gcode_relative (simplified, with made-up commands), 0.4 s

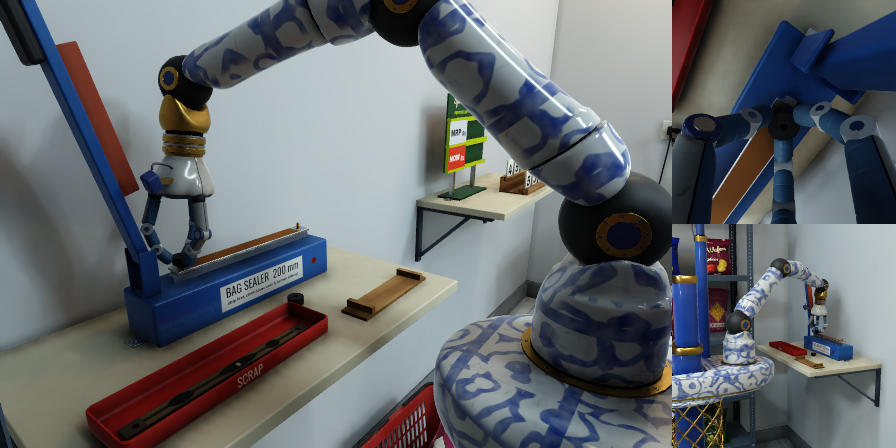R 582 224 961, 0 16 -99, 100 4 1, 21, tips 0 -19 146, 16 9 147, -16 9 145. Base. Camera -2 558 1194, 61 -74 -29, -77 -64 -1

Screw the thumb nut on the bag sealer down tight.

G91 G1 X-0.1 Y-0.3 Z-0.4 A-0.1 B-0.6 C1.8 S23.9
M100 (thumb) -1.0 -12.1 4.9
M100 (index) 17.6 4.4 8.8
M100 (middle) -10.4 10.1 4.9
